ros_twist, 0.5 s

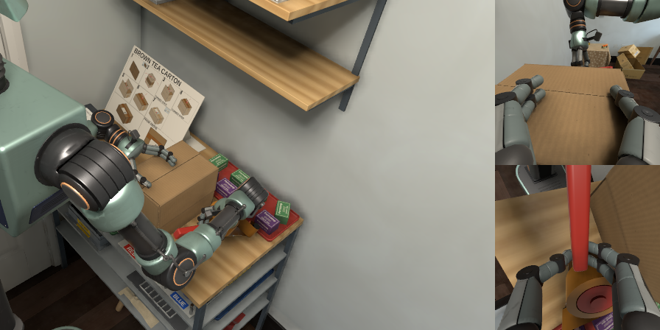R 457 -253 100, -14 44 -89, 44 83 34, 15, tips 0 -14 143, 12 19 146, -12 18 146. L 469 -51 203, 6 -96 -28, -100 -3 -9, 100, tips 0 59 146, 12 -58 146, -12 -58 147. Base. Camera -311 -688 1178, 68 31 -67, 53 -83 16

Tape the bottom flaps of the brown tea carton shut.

right_twist: {linear: {x: 0.041, y: -0.010, z: 0.080}, angular: {x: 0.59, y: 0.25, z: -0.34}}
right_gripper: {position: 0.001}
right_thumb: {thumb_x: 0.000, thumb_y: 0.000, thumb_z: 0.000}
right_index: {index_x: 0.000, index_y: 0.000, index_z: 0.000}
right_middle: {middle_x: 0.000, middle_y: 0.000, middle_z: 0.000}
left_twist: {linear: {x: 0.000, y: -0.001, z: 0.000}, angular: {x: 0.00, y: 0.00, z: 0.00}}
left_gripper: {position: 0.099}
left_thumb: {thumb_x: 0.000, thumb_y: 0.000, thumb_z: -0.002}
left_index: {index_x: 0.000, index_y: 0.000, index_z: 0.000}
left_middle: {middle_x: 0.000, middle_y: 0.000, middle_z: 0.000}
cmd_vel: {linear: {x: 0.000, y: 0.000}, angular: {z: 0.000}}
